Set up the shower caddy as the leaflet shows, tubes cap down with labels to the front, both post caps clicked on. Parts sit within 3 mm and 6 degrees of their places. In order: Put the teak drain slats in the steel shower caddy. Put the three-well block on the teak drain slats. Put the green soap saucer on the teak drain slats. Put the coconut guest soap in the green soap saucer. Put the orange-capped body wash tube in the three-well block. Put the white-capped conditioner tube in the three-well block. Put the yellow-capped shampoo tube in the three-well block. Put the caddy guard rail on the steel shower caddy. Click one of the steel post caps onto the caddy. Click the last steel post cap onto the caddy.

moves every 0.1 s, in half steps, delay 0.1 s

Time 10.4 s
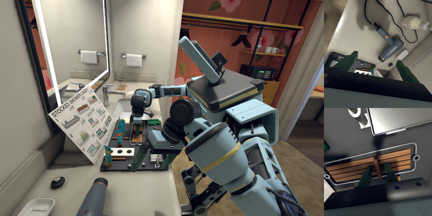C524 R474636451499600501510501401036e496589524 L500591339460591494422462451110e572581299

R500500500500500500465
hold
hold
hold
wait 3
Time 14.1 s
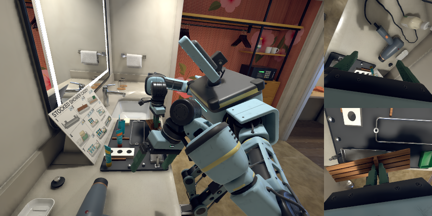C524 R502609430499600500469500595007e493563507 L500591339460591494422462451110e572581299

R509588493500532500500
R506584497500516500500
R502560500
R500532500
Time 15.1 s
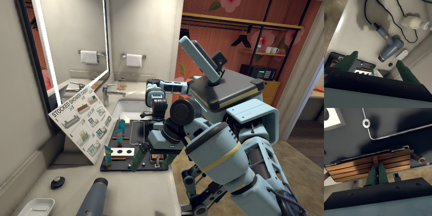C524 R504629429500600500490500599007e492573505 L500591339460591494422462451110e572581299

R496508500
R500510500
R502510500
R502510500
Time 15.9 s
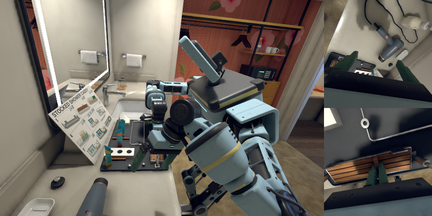C524 R504633429499600500491499600007e492575505 L500591339460591494422462451110e572581299

R500510500
R500510500
hold
R500500500
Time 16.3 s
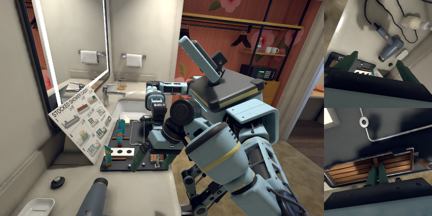C524 R504635429499600500491500600007e492577505 L500591339460591494422462451110e572581299

hold
hold
hold
hold
hold
R500500500500500500519
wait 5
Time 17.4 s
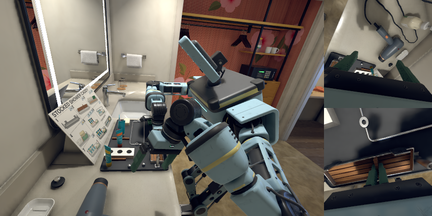C524 R504635429499600500491500600014e492577505 L500591339460591494422462451110e572581299

hold
hold
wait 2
R500476500500500500540
R498448498500500500540
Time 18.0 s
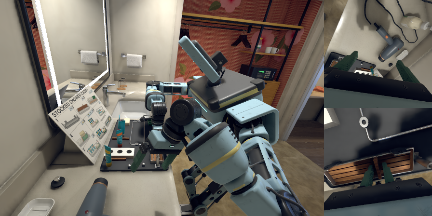C524 R504634429499600500491499600026e492577505 L500591339460591494422462451110e572581299

R485430487499500506540
R465428475499500512532
R440454458498500520500
R420488443497500528500
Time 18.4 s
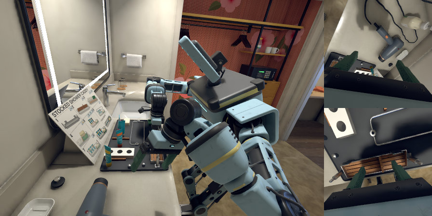C524 R498620425492600499491500600078e492569503 L500591339460591494422462451110e572581299

R412510438497498532500
R410516438497498532500
R412520438495500533500
R418522442495500531500
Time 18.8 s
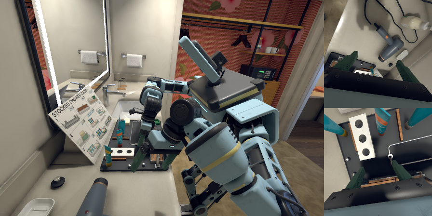C524 R477622410467594497490500600078e494567489 L500591339460591494422462451110e572581299

R436520456496500524500
R457516470498500518500
R478510484
R493506495
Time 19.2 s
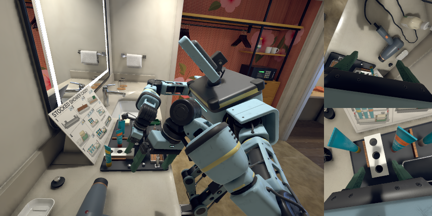C524 R467625403456589496490500600078e495569482 L500591339460591494422462451110e572581299

hold
hold
hold
R500516500
R498532502e500510498
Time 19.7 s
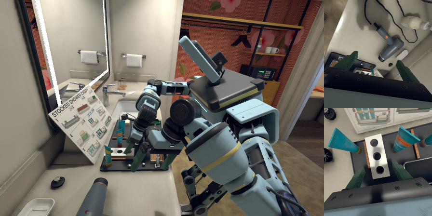C524 R467625403455589496490500600078e495569482 L500591339460591494422462451110e572581299

R498538502
R498536500
R500526500500500502500
R500512500
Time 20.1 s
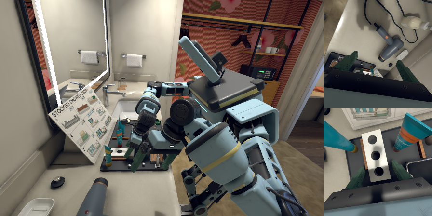C524 R466633403455589496490500600078e495572482 L500591339460591494422462451110e572581299

hold
R500502500
hold
hold
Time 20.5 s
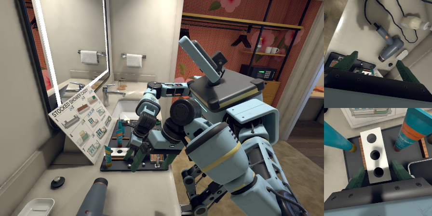C524 R466634403454589496490500600078e495573482 L500591339460591494422462451110e572581299

R500500500500500500468
hold
hold
hold
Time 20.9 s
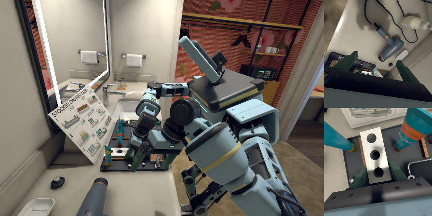C524 R466635403454589496490500600058e495573482 L500591339460591494422462451110e572581299

hold
hold
R500470500
R502440500500498498500
R515420505502482496500
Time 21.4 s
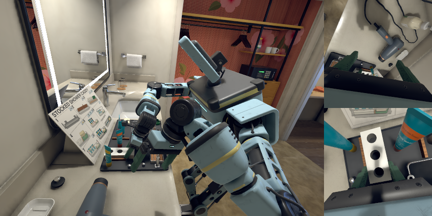C524 R466633403455589496490500600058e495572482 L500592339460591494421462451110e572581299

R531418513505464491500
R542434518507450489500
R550458521507440487500
R556472523505434487500
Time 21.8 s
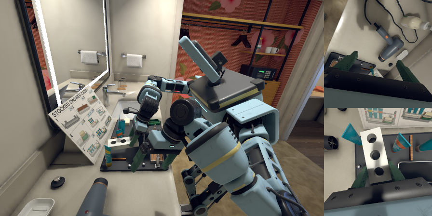C524 R473616406462592488467498594058e494563489 L500591339460591494422462451110e572581299

R558476523503432490500
R556482521499434494500
R556486521498434496500e499500548
R556488521494434497500
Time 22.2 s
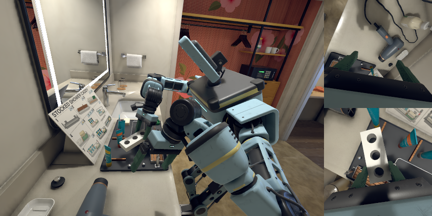C524 R485611410477594475425500566058e493563501 L500591339460591494422462451110e572581299

R556488521492434499500
R556496523488434501500
R556504523486436503500
R548534520486446503500
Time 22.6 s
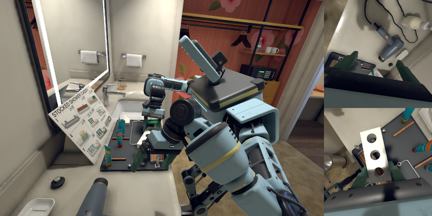C524 R497609415494592463402502522058e493566512 L500591339460591494422462451110e572581299

R535562513488460503500
R519568506494478503500
R506554501
R500532500
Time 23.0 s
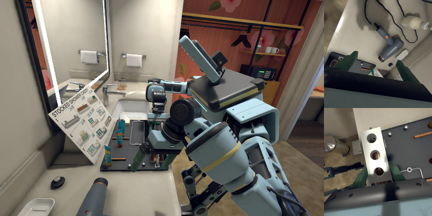C524 R505620418504589455400500491058e494577519 L500591339460591494422462451110e572581299

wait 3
R500500500
hold
hold
R498502500
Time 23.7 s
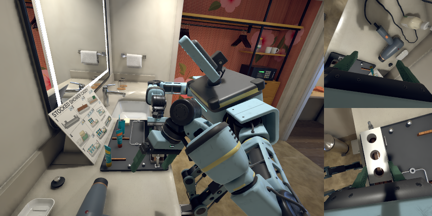C524 R505624418504589455400500491058e494579519 L500591339460591494422462451110e572581299

R496506500498500500500
R496508498
R498510500
R500510500
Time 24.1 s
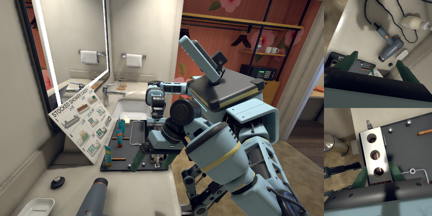C524 R505626418504589455400500491058e494580519 L500591339460591494422462451110e572581299

R500510500
R500510500
R500510500
R500510500e500500500
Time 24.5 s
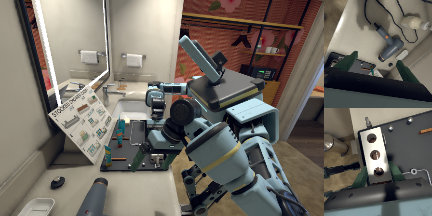C524 R504628418504589455400500491058e494581519 L500591339460591494422462451110e572581299

R500510500e500500498
R500510500e500502500
R500512500
R500512500
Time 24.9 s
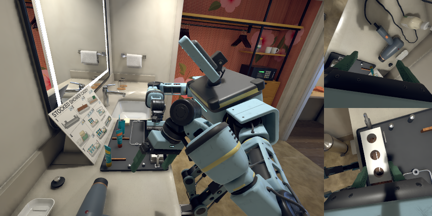C524 R504630418504589455400500491058e494582519 L500591339460591494422462451110e572581299

R500510500
R500506500
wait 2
R500500500
hold
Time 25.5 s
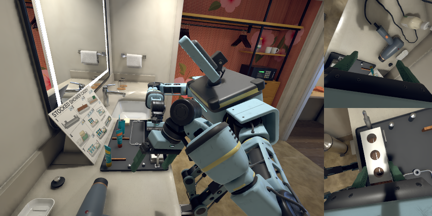C524 R504632418504589455400499491058e494583520 L500591339460591494422462451110e572581299

hold
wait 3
R500500500500500500512
hold
hold
